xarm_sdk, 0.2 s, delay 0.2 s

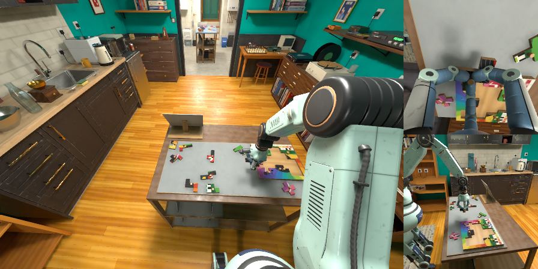R 464 -59 911, 0 1 -100, 90 -43 0, 7, tips 0 -11 132, 10 6 132, -10 6 132. Base. Camera 50 213 1563, 70 2 -72, 3 -100 0
arm.set_servo_cartesian([463.9, -58.7, 911.0, -179.8, -0.7, 64.3])
arm.set_gripper_position(39)
arm.move_thumb(0.0, -11.3, 131.7)
arm.move_index(9.5, 5.6, 132.1)
arm.move_middle(-10.0, 5.6, 131.7)
base.move(0.0, 0.0, 0.0)

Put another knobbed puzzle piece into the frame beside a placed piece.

arm.set_servo_cartesian([470.2, -175.3, 905.3, -180.0, -0.2, 66.3])
arm.set_gripper_position(0)
arm.move_thumb(0.0, -0.6, 124.6)
arm.move_index(-5.2, -3.2, 119.3)
arm.move_middle(4.3, -2.9, 119.7)
base.move(0.0, -0.1, 0.0)
